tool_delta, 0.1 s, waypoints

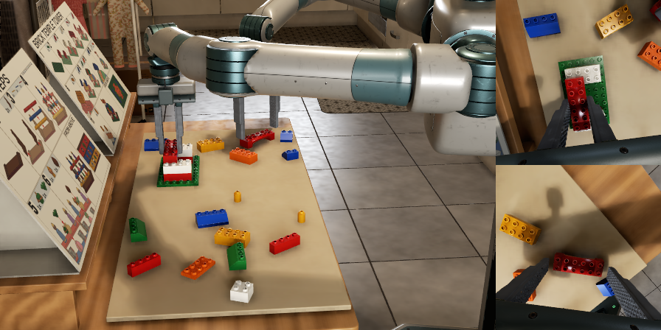R 14 659 1707, 0 100 0, 74 0 67, 108. L -193 635 1525, 0 100 0, 100 0 4, 30. Base. Camera 711, -1 41 91, 100 2 0

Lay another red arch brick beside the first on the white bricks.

R502500516500500500500 L500500508500500500485 B500501500
